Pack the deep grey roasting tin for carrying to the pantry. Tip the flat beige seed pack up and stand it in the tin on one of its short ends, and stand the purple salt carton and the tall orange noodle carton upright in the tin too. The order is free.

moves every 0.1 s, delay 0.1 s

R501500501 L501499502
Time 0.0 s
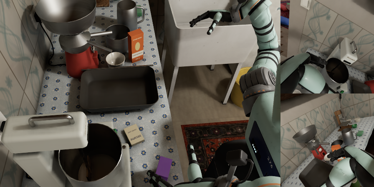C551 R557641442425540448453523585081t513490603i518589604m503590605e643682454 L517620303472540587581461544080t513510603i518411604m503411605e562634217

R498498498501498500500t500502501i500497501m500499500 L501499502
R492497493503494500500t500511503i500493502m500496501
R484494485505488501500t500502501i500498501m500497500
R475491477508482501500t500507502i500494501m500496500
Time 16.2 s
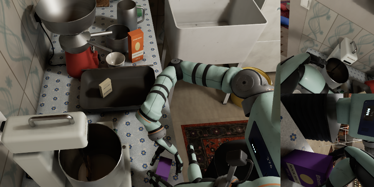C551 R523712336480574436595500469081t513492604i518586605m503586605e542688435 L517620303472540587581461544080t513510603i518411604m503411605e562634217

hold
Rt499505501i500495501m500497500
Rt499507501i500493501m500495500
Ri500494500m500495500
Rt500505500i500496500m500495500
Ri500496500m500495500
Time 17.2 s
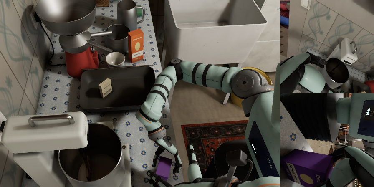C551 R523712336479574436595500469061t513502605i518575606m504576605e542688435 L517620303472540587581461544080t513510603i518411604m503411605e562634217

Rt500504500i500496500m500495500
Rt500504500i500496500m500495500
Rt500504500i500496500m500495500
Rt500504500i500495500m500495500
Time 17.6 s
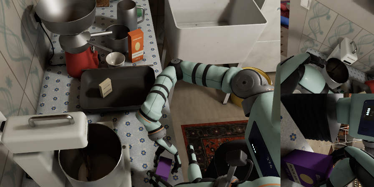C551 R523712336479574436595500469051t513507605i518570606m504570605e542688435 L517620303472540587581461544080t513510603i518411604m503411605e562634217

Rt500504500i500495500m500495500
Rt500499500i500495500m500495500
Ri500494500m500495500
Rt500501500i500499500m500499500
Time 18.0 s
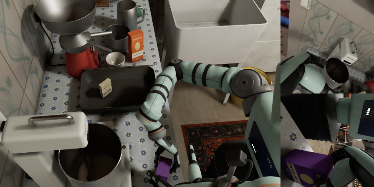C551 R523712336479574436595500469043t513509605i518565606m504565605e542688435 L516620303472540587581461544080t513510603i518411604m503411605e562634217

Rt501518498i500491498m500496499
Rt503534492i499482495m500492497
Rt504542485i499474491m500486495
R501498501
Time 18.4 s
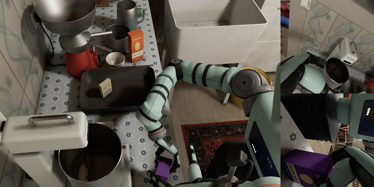C551 R523712336479574436595500469040t513511605i518563605m504563605e542688435 L517620303472540587581461544080t513510603i518411604m503411605e562634217

R501492501500501500500t504542484i500472490m500484495
R501484502500502500500
R502472503499504501500t503541484
R501461505499507500500
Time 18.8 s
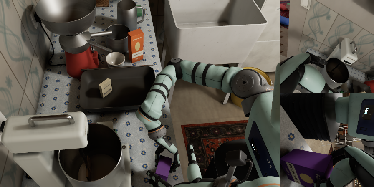C551 R522709336479575437595500468039t513512605i521562605m503563605e541686435 L516620303472540587581461544080t513510603i518411604m503411605e562634217

R497458516500510500500
R492461527500512500500
R488471537500513500500
R486482544500514500500e523481526
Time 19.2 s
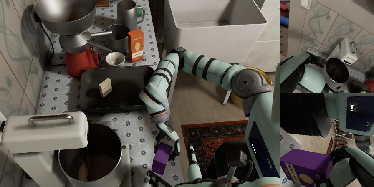C551 R520692343469574441589500454039t513512605i521562605m504563605e544675442 L517620303472540587581461544080t513510603i518411604m503411605e562634217

R485491547499514500500e527484525
R484496548499514500500e527488521
R484499548500514500500e526489517
R484500548500513500500e523488513
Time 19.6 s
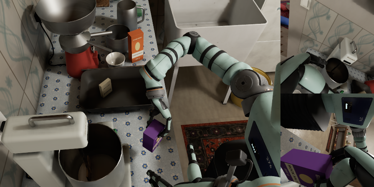C551 R513687363457574448577500436039t513512605i522562605m504563605e558667455 L516620303472540587581461544080t513510603i518411604m503411605e562634217

R484500549500513500500
R484500550501514500500t505542484m500483494
R485499550501515500500
R485500549500515500500e514503505
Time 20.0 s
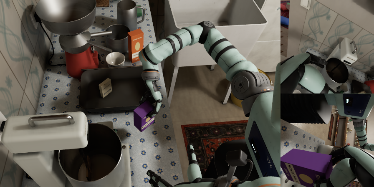C551 R504687384448574458563500422039t513512605i522562605m504563605e571659462 L517620303472540587581461544080t513510603i518411604m503411605e562634217

R485500549500515501500e510519504
R485500549500515500500e504527502
R485500549500515500500e500529500
R484501549500515500500e498522499
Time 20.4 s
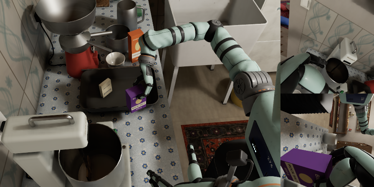C551 R496687405440574471544500410039t514512605i522562605m504563605e579662464 L517620303472540587581461544080t513510603i518411604m503411605e563634217

R485502547500516500500i495471490
R486504544501516500500
R490509535501514500500
R494515524500511500500i502472490m502485495
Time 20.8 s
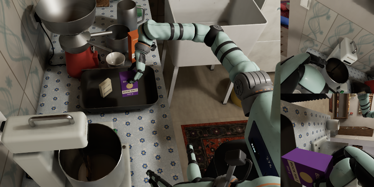C551 R488688425435574485522500402038t516511605i514562605m503562605e582668465 L516620303472540587581461544080t513510603i518411604m503411605e562634217

R497516513500508501500
R501513505t498542484i504473491
R503506501500502500500
hold
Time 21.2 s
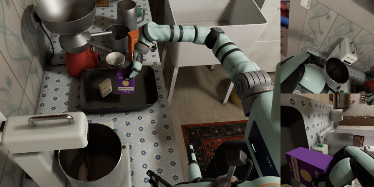C551 R486695432433574493511500401038t518511605i512562605m503561605e584671465 L516620303472540587581461544080t513510603i518411604m503411605e562634217

Rt497542484i503472490m501487495
hold
hold
Rt498542484m501486495
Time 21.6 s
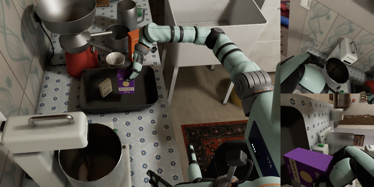C551 R486695432433574494510500400038t515511605i514562605m504562605e584672465 L517620303472540587581461544080t513510603i518411604m503411605e562634217

R503499501
hold
R503499501
hold
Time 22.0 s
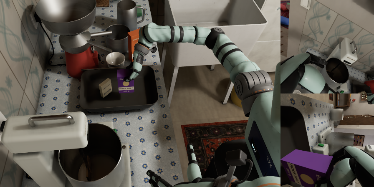C551 R486695432434574494510500400039t511512604i515562605m504563605e584672465 L516620303472540587581461544080t513510603i518411604m503411605e562634217

hold
R503505501
R503512502
R503517502
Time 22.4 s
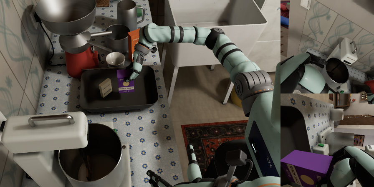C551 R486696432434574494510500400039t510512604i515562605m504563605e584672465 L516620303472540587581461544080t513510603i518411604m503411605e562634217

R503520501
R502520501e494510497
R502517502e494508497
R503513502e494508497
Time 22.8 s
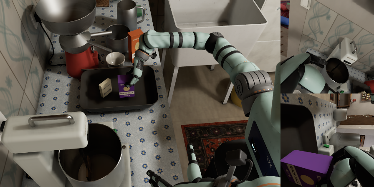C551 R486705432433574493510500400039t510512604i515562605m504563605e584677464 L516620303472540587581461544080t513510603i518411604m503411605e562634217

R503509501e494507497
R503506501t505541485m499484495e493506497
R502503501e493503498
R502501501e493501498
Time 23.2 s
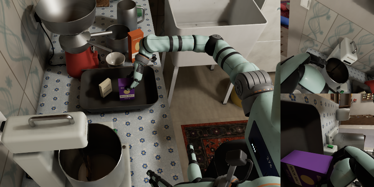C551 R486710432433574493510500400039t510512604i515562605m504563605e585680464 L516620303472540587581461544080t513510603i518411604m503411605e562634217

Re492501498
hold
hold
R502500501t502533491i502477493m501488497
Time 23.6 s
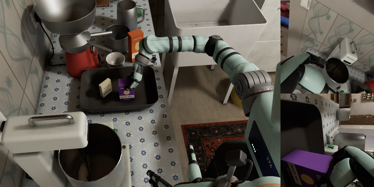C551 R486711432434574494510500400039t511511604i514562605m503563605e585681464 L516620303472540587581461544080t513510603i518411604m503411605e562634217

Rt500512499i501492499m500496499
Rt500499500i500501500m500501500
R502498501t500499500
R505491502t500499500i499502500m500502500
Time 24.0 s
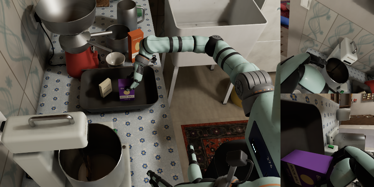C551 R486711432433574494510500400042t511509605i515564606m503564605e585681464 L517620303472540587581461544080t513510603i518411604m503411605e562634217

R510481503t500499500i499502500m500502500
R516468504t500495499i500505500m500505500
R520459507500503500500t501493499i502511499m500511499
R519461519500511501500t501490500i503515500m501514500
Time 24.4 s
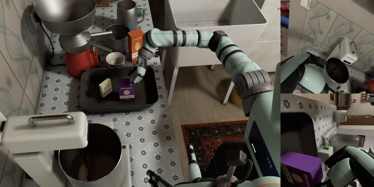C551 R491701433433574494509500400050t511506604i514568606m502568605e588676465 L516620303472540587581461544080t513510603i518411604m503411605e562634217

R516468532500518502500t501488500i503516500m501516500
R512478539500522502500t501487499i502512499m501514500
R508486542501525502500i501507499
R506489543501526502500t501496499
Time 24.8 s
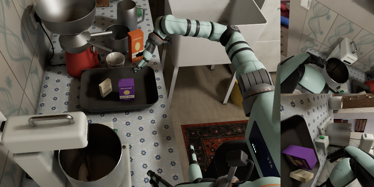C551 R497689445432573510486501401080t512493604i517586605m503585606e600670467 L517620303472540587581461544080t513510603i518411604m503411605e562634217

R505490543501526502500e512489501
R505490543501526502500e510486502
R506490543501527502500
R505490544501527503500
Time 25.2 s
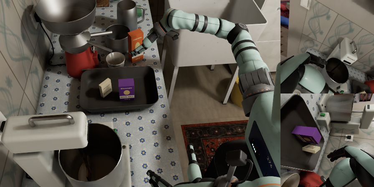C551 R499684466442571540445501417081t513489603i517589604m504589605e607668467 L517620303472540587581461544080t513510603i518411604m503411605e562634217

R504490543501526503500
R504491539501523502500
R504493533502519501500
R503495524501514501500
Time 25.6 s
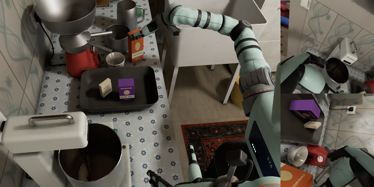C551 R501680484458569559419500441081t513489603i517589604m504589605e610664467 L517620303472540587581461544080t513510603i518411604m503411605e562634217

R503497516501510501500
R502498509
hold
hold
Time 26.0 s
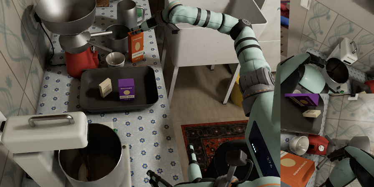C551 R502678490464568564413500451081t513489603i517589604m504589605e609663467 L517620303472540587581461544080t513510603i518411604m503411605e562634217

hold
hold
hold
R501501501
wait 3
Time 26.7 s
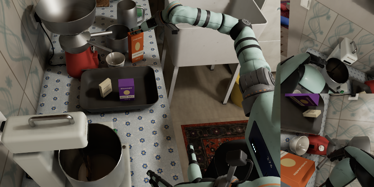C551 R502679490464567565413500451081t513489603i517589604m504589605e609663467 L517620303472540587581461544080t513510603i518411604m503411605e562634217

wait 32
R501501502
R499506505
R497512508
R494520512
R492525516
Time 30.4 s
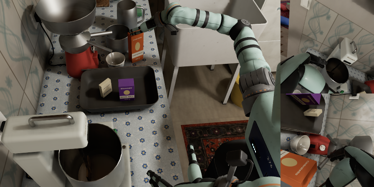C551 R501681491464567565413501451081t513489603i517589604m504589605e609663467 L517620303472540587581461544080t513510603i518411604m503411605e562634217

R493524515500499500500
R495519512
R497513508
R498507505
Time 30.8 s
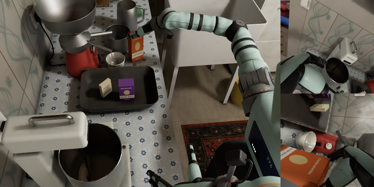C551 R497692497464568564413501451081t513489603i517589604m504589605e605664468 L516620303472540587581461544080t513510603i518411604m503411605e562634217

R500503503
hold
hold
hold
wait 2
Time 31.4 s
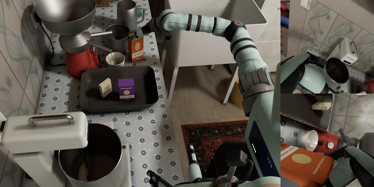C551 R496694498464567564413501451081t513489603i517589604m504589605e604665468 L517620303472540587581461544080t513510603i518411604m503411605e562634217

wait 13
Rt500502501i500498501m500499500
Rt500510501i500492501m500495500
Rt500509501i500493501
Rt500503501i501500500m500495500
Rt501499501i500502500m500495500
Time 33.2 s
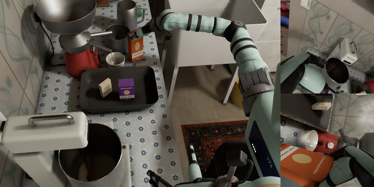C551 R496694498464567565413501451081t512492603i518585605m504585605e604665468 L517620303472540587581461544080t513510603i518411604m503411605e562634217

Rm500495500
Rm500495500
Rt500510502i500491502m500497500
R502500502t500528503i499480503m500492500
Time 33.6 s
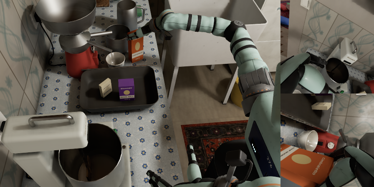C551 R496694498464567564413501451079t513492604i518586605m504581605e604665468 L516620303472540587581461544080t513510603i518411604m503411605e562634217

Rt501543499i499471501m500487499
Rt502541497i499472500m500484499
R501496501t502539495i499470498m500481498
R501489501t501538496
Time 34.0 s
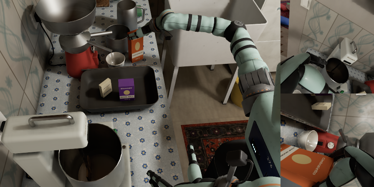C551 R496694498464567564413500451066t513502606i517580606m503580605e604665468 L517620303472540587581461544080t513510603i518411604m503411605e562634217

R501476500499501501500
R502463499499502501500
R501455491500504500500
R499453481500506500500
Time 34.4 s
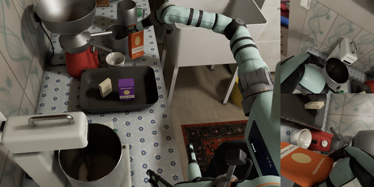C551 R496682498465568565412500453065t514502606i517579606m503579605e604662468 L516620303472540587581461544080t513510603i518411604m503411605e562634217

R496464468500508500500
R494481456500510500500
R494493450500511500500
R494498448500512501500t499538496i500472499
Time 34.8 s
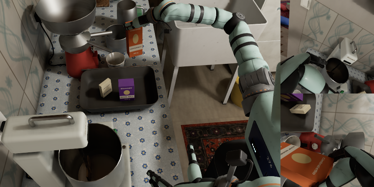C551 R495670484473568568407500463065t514502606i517579606m503579605e600654467 L517620303472540587581461544080t513510603i518411604m503411605e562634217

R494500449500512501500
R494501450499512500500
R496506458499511500500
R497513469499509501500
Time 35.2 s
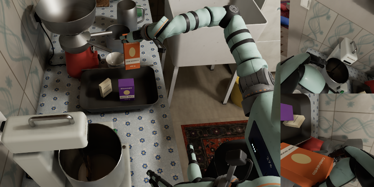C551 R492670462486567573402501481065t514502606i518579606m503579605e590643464 L516620303472540587581461544080t513510603i518411604m503411605e562634217

R499515483499506500500
R501513494
R502508500499501500500
hold
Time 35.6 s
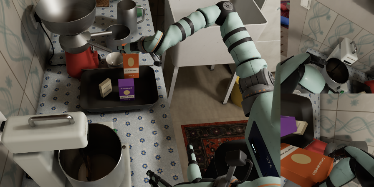C551 R490677452493567574400500490065t514502606i518579606m504579605e583637460 L516620303472540587581461544080t513510603i518411604m503411605e562634217

hold
Rt498538496
hold
hold
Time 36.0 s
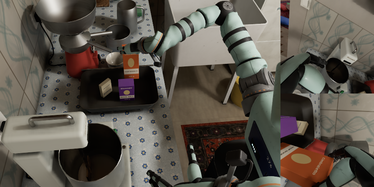C551 R491677452493568573400500490065t513502606i518579606m504579605e583636460 L516620303472540587581461544080t513510603i518411604m503411605e562634217

R502498501
hold
R502498501
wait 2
R502504501
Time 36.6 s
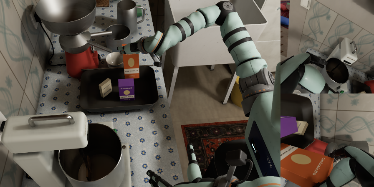C551 R491677452493568573400500490065t512502606i518579606m504579605e583637460 L516620303472540587581461544080t513510603i518411604m503411605e562634217

R502511502
R502517502
R503521501t501538496
R502520501
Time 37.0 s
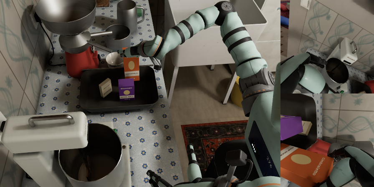C551 R491682453493568573400500491065t512502606i518579606m504579605e582637459 L516620303472540587581461544080t513510603i518411604m503411605e562634217

R502517501
R502512501
R503509501
R502506501
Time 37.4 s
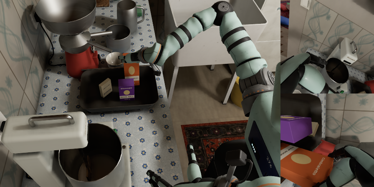C551 R491690453493567574400500491065t513502606i518579606m504579605e580636459 L516620303472540587581461544080t513510603i518411604m503411605e562634217

R502503501
R502501501
hold
hold
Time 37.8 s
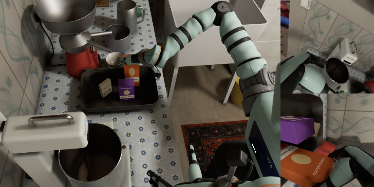C551 R491692453493567573400500490065t512502606i518579606m503579605e580636458 L517620303472540587581461544080t513510603i518411604m503411605e562634217

hold
R501501502t500519500i499486501m500491500
Rt501500500i500500501m500499500
Rt500499500i500501500m500501500
R501499502t500500501i500501500m500502500
R502493499t500500501i500501500m500503500
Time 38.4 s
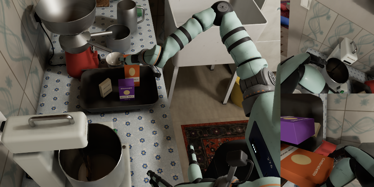C551 R491693452493568573400500491071t512498605i517581606m503580605e580636458 L517620303472540587581461544080t513510603i518411604m503411605e562634217

R502485495t500501500i500502500m500503500
R503472489t500497499i500505499m500508500
R505462484t500494498i500506498
R512460488t500493498i500504499
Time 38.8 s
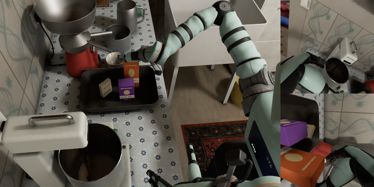C551 R491684449493568573400500490078t512496605i518586605m503587606e581635458 L516620303472540587581461544080t513510603i518411604m503411605e562634217

R519463497
R524474508
R525485514t501498500
R520492514e510507504
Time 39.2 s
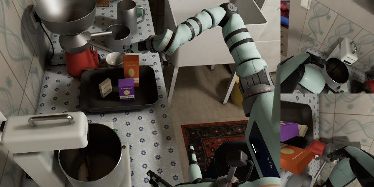C551 R498671447493568573401500490081t512491603i518589604m503590605e587640462 L517620303472540587581461544080t513510603i518411604m503411605e562634217

R513495509
R506497504
R502499502
hold
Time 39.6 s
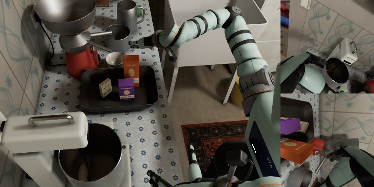C551 R504668451493568573400500490081t513489603i518589604m503590605e592645464 L517620303472540587581461544080t513510603i518411604m503411605e562634217

R502500502
hold
hold
hold
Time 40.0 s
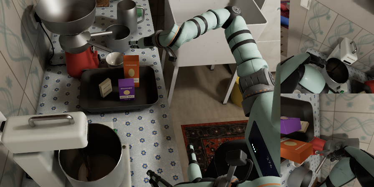C551 R504669451493568573400500490081t513489603i518589604m503590605e592645464 L517620303472540587581461544080t513510603i518411604m503411605e562634217

hold
hold
hold
hold
